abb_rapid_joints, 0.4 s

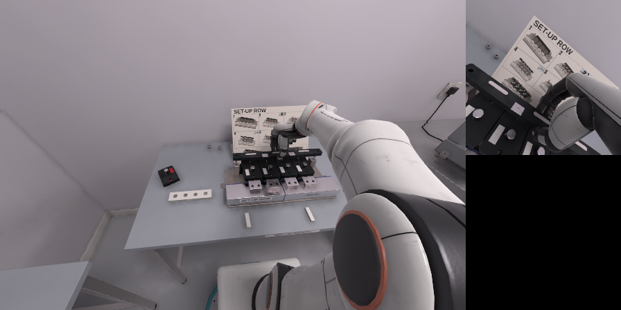R joints 21 -11 120 12 42 -47, 552 -115 975, 4 -1 -100, 100 1 4, 32, tips 22 41 176, 33 94 178, 9 96 179, -14 61 80, -31 59 72. Torso joints 383. Base. Head -6 42. Camera 24 147 1457, 74 -8 -67, -10 -99 0
MoveAbsJ [21.3,-10.7,119.9,12.4,41.5,-47.1], vmax, fine, tool0;
g_MoveTo 32.4;
Set_thumb [21.5,41.3,176.1];
Set_index [33.0,94.3,177.7];
Set_middle [8.7,95.7,178.8];
Set_ring [-14.2,61.5,79.7];
Set_little [-31.1,59.2,72.3];
Set_torso [383.4];
Set_base [0.0,0.0,0.0];
Set_head [-6.0,42.0];

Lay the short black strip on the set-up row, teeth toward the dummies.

MoveAbsJ [21.9,-10.7,120.8,15.5,40.7,-50.4], vmax, fine, tool0;
g_MoveTo 17.8;
Set_thumb [21.6,67.6,168.0];
Set_index [31.4,81.2,174.3];
Set_middle [7.8,76.2,170.8];
Set_ring [-14.7,61.1,79.8];
Set_little [-30.4,58.8,72.8];
Set_base [-0.1,0.0,0.0];
